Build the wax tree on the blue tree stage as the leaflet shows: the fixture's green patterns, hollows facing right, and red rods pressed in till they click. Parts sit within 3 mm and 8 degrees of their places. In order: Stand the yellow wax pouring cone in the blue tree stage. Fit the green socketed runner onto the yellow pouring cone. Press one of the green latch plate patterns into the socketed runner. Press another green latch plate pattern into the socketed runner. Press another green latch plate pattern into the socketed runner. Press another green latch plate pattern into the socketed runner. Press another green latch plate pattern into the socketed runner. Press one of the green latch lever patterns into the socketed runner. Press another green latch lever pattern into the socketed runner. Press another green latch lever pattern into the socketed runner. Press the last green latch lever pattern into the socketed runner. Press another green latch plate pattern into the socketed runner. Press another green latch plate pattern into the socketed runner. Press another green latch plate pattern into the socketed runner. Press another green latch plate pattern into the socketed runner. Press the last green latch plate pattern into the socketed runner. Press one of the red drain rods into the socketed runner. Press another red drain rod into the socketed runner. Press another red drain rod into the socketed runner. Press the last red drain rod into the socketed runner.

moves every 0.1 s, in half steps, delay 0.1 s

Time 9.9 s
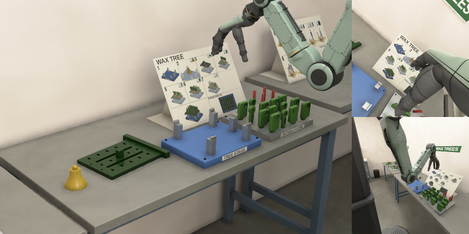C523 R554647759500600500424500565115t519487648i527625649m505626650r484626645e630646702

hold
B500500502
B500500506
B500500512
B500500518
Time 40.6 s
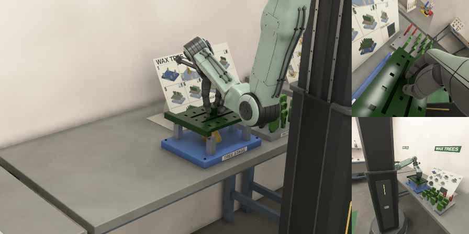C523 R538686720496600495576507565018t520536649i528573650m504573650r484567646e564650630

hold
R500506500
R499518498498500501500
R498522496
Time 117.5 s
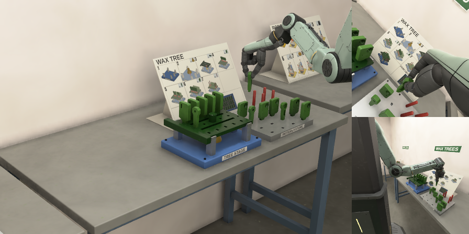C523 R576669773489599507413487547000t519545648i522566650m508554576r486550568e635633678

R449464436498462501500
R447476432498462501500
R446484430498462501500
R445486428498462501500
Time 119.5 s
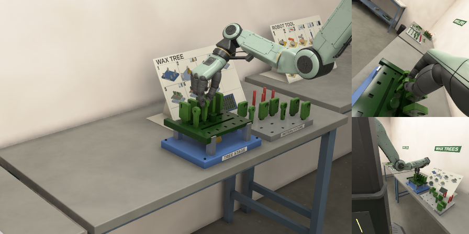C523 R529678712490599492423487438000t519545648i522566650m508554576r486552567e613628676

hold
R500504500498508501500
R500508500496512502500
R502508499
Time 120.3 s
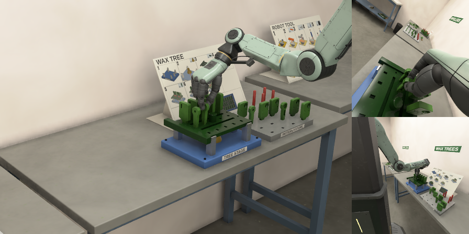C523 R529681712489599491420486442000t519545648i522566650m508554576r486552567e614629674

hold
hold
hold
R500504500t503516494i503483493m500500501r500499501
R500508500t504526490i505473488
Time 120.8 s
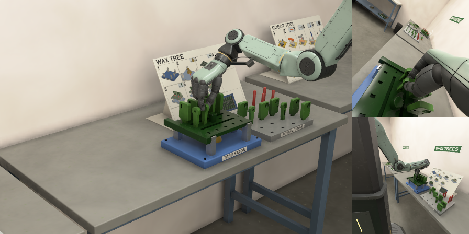C523 R529681712489599491420486442000t519545648i522566650m508554576r486552567e614629674

R500510500t504526489i505472487
R502514499
R502520499t504523490i505472486m500500499
R502526499t504522491
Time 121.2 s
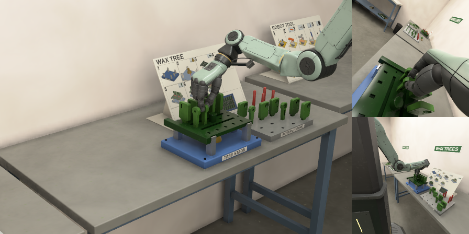C523 R529682712488599491420485442000t520549646i523566650m508554577r486551568e614629675

Rt503523490
hold
R500524500
hold
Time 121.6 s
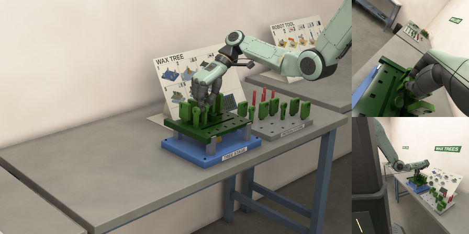C523 R529682712488599491420485442000t519549646i522566650m508554576r486551568e614629675

Rt503517493i504478491
R500518500t501506498i501492497
R500510500t500499500i499500500
R500504500i499500500
R500500500t500498500i500501500
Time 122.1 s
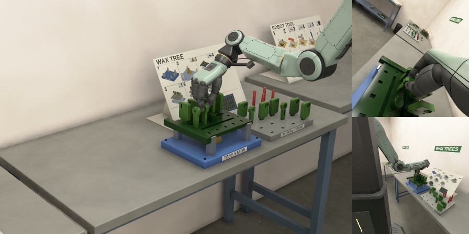C523 R529682712488599491420485442000t519549646i522568650m508554576r486551568e614629675

hold
R503500501t500497500i500502499
Rt500492501i499507499m500499503r500499503
R501496502t500489502i498509500m500500505r500499506
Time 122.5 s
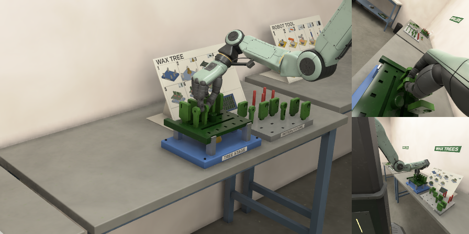C523 R530682712489599491420486442000t519545646i522570650m508554576r486551568e614629674

R501490502t501492502i499506501m500497507r500499506
R503482501t500497501m500499508r500499507
R506470504500502500500i500499500m500501505r500499506
R511460510500504500500m500502504r500499504
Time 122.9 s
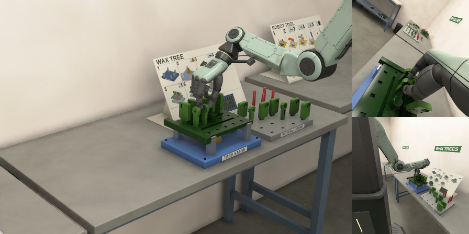C523 R530679712489599491420486442009t519536648i521577650m508551585r487549576e614629675

R527464525497514499500m500500503r500499502
R541476543497526497500m500500503
R548490546495532498500t501499500
R548498546495536498500
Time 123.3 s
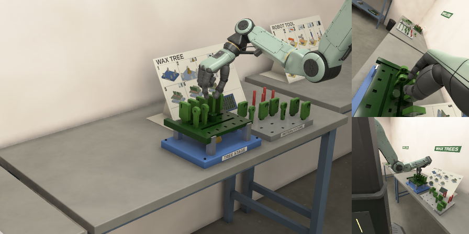C523 R537672719489599491412486455009t519537648i521576650m508553589r487548579e618630675

R545502545497538497500
R544504544497536497500
R545506545495536498500
R547508545495536498500
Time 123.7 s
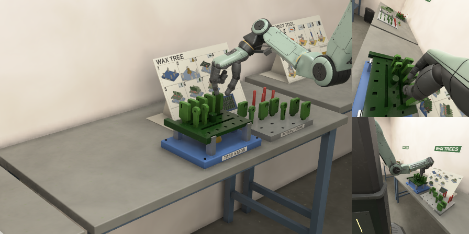C523 R547672729487599491403486482010t520536648i521576650m508553589r487548579e625633672

R547508545497536497500
R545508545497536497500
R546508543496536500500
R546508543496538500500
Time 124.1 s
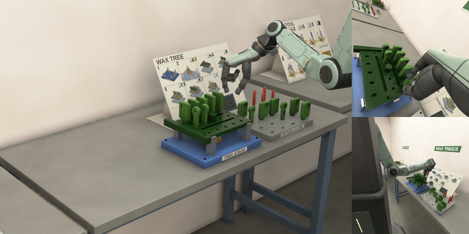C523 R558674740486598490401487510010t520536648i521576650m508553589r487548579e631635670

R544512544496538500500
R544514544496536500500
R544518544496536502500
R543524542496536502500
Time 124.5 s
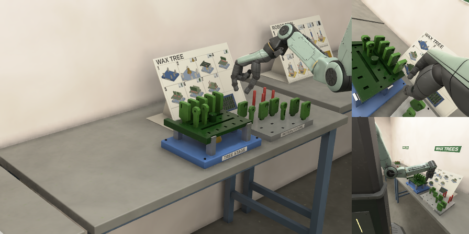C523 R568677749482598490409487539010t520536648i521576650m508553589r487548579e635636668

R541532536496536502500
R537538534498538501500
R530546528498538501500
R526554523496536502500
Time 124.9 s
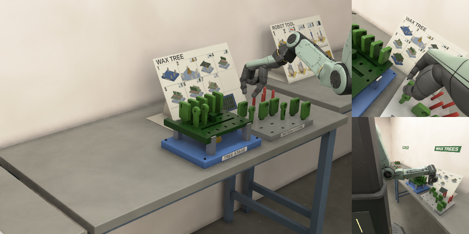C523 R576684758478597493424487563010t520536648i521576650m508553589r487548579e639638665

R518564516498528501500
R511570510500518500500
R504562505500510500500
R500546500
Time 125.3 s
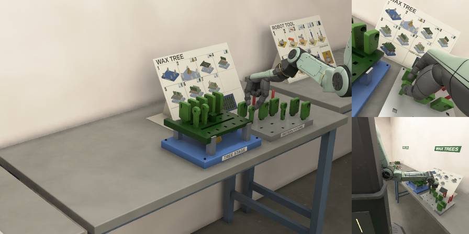C523 R580698761476597494437489577010t520536648i521576650m508553589r487548579e640638662

R499524498
hold
hold
R499500498
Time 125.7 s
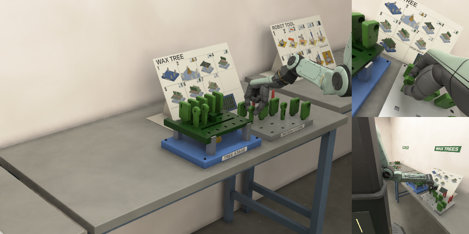C523 R580703761476597495438488577010t520536648i521576650m508553589r487548579e639638662

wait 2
Rt499502500i500497500
Rt500504500i501496500
R502500499i501495500
Rt500503500i500495500
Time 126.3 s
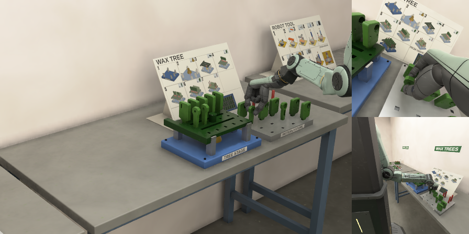C523 R580703761476597495438488577007t519537648i521574650m508553589r487548579e639638662

Rt500503500i500496500
Rt500503500i501495500
Rt500501500i500499500
Rt500502499i501496498
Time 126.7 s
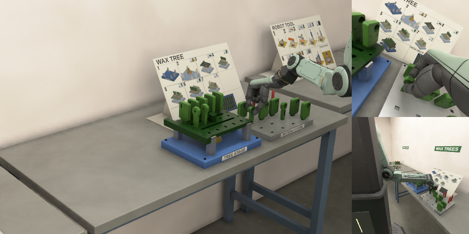C523 R580703761476597495438488577001t520541648i522569651m508553589r487548579e640638662

R500502500t500507498i501492497m500500497r500500497
R500498500t501511497i502489496m500500496r500500496
R500478500
R499458498500502500500m500500496r500500497
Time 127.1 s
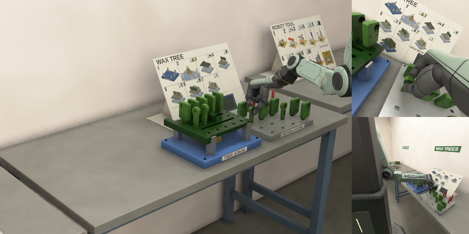C523 R580703761476597495438488577000t519541648i522568650m508553586r487548577e640638662

R495446494500514500500m500500496r500500497
R491446489500528500500t501509497i501493498m500500496r500500497
R486452484500534500500m500500496r500501497
R483460481500536500500m500500496r500501497
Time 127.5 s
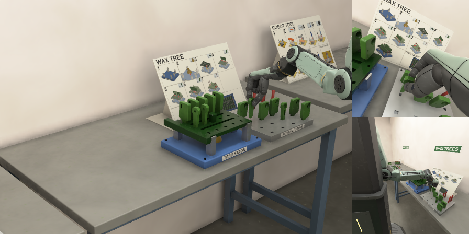C523 R579692760475597498447488584000t519543648i523565649m508553582r487548573e640639657

R479466479500538500500t502509497r500501497
R478470475500538500500m500501497r500501497
R474472472500538500500
R471476471500538500500
